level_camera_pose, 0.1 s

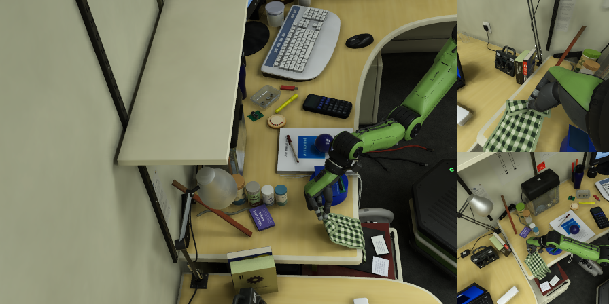R 112 1361 955, 7 88 -47, -99 0 -14, 0, tips 15 38 125, 17 52 126, 6 44 67, -10 41 60. Camera 1452, -9 74 67, 99 12 0
R528840489507588453401500486000t500500500i500500500m500500500r500500500

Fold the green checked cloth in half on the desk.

R521842489505589454401499487000t501510497i502492497
